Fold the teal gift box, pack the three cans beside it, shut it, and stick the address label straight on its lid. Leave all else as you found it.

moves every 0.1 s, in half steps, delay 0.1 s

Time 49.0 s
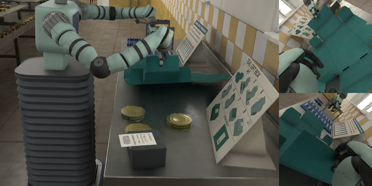C523 R528610601503599514519486597031t513510591i512571592m505536561e462600552 L522610706504599487470513594030t513490591i513431591m505463562e454579773

R485520527500506500500e491528514
R483526531500508500500i501492498m500502502
R483528531500508500500
R485530527500508500500
R487532522498506500500
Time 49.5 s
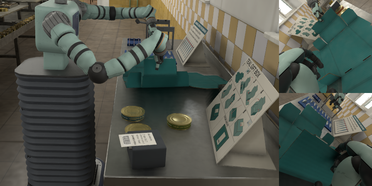C523 R525617608503599514525486596030t513510591i513569591m506536562e459607555 L522610706504599487470513594030t513490591i513431591m505463562e454579773

R489532518498504500500
R491530516500504500500t500498501i500496501m499502502
R494518510t500493508i500502510
Rt500489512i499509515
Rt500489511i501508512
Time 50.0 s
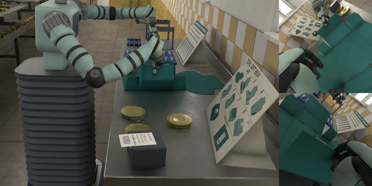C523 R523625612504599513529486595037t513506596i512572599m505537563e456613557 L522610706504599487470514594030t513490591i513431591m505463562e454579773

Rt501494506i502499505
Rt501497502
R498494498t499499501
R498478488
R499460478500498500500i499495501
